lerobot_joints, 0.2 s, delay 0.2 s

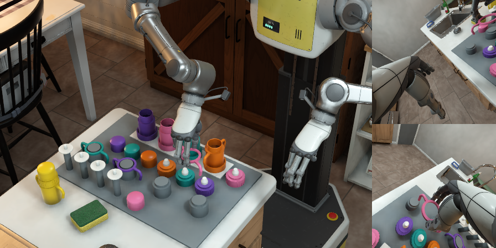R joints 91 33 -85 83 -117 59 -114, 681 45 171, 1 1 -100, 97 23 1, 53, tips 13 15 134, 26 85 135, 6 84 136, -11 45 61. L joints 28 76 -35 136 44 -75 65, 552 333 183, 0 0 -100, -100 -1 0, 104, tips 9 10 133, 25 -112 135, 7 -113 135, -11 -113 131. Torso joints 838. Base. Camera 1700 908 1366, -59 -51 -63, -63 77 -3
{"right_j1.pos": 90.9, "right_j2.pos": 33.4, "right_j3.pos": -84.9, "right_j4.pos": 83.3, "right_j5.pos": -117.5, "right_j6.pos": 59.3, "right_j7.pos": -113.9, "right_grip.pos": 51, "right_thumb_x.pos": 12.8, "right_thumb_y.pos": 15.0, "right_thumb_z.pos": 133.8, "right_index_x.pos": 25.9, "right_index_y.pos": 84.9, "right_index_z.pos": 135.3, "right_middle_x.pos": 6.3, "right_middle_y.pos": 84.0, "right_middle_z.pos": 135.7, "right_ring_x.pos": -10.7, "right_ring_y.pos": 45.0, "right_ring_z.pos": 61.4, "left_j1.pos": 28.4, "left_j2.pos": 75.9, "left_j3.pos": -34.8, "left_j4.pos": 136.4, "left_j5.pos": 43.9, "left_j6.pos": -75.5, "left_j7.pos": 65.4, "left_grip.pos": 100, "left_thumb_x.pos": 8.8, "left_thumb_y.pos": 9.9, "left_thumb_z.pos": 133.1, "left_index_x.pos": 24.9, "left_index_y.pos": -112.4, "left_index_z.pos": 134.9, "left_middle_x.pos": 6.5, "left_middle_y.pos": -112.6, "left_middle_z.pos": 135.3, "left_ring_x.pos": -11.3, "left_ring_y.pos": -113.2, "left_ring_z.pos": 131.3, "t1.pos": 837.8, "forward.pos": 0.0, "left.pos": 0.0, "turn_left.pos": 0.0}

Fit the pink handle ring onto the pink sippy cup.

{"right_j1.pos": 92.7, "right_j2.pos": 40.8, "right_j3.pos": -86.9, "right_j4.pos": 101.1, "right_j5.pos": -119.7, "right_j6.pos": 84.2, "right_j7.pos": -75.0, "right_grip.pos": 37, "right_thumb_x.pos": 13.8, "right_thumb_y.pos": 33.6, "right_thumb_z.pos": 131.0, "right_index_x.pos": 24.8, "right_index_y.pos": 77.6, "right_index_z.pos": 134.4, "right_middle_x.pos": 6.9, "right_middle_y.pos": 72.8, "right_middle_z.pos": 132.8, "right_ring_x.pos": -10.7, "right_ring_y.pos": 46.4, "right_ring_z.pos": 60.5, "left_j1.pos": 28.4, "left_j2.pos": 75.8, "left_j3.pos": -34.8, "left_j4.pos": 136.2, "left_j5.pos": 43.9, "left_j6.pos": -75.5, "left_j7.pos": 65.3, "left_grip.pos": 100, "left_thumb_x.pos": 8.8, "left_thumb_y.pos": 9.9, "left_thumb_z.pos": 133.1, "left_index_x.pos": 24.9, "left_index_y.pos": -112.5, "left_index_z.pos": 134.8, "left_middle_x.pos": 6.5, "left_middle_y.pos": -112.5, "left_middle_z.pos": 135.3, "left_ring_x.pos": -11.3, "left_ring_y.pos": -113.2, "left_ring_z.pos": 131.3, "t1.pos": 837.8, "forward.pos": 0.1, "left.pos": -0.1, "turn_left.pos": 0.0}
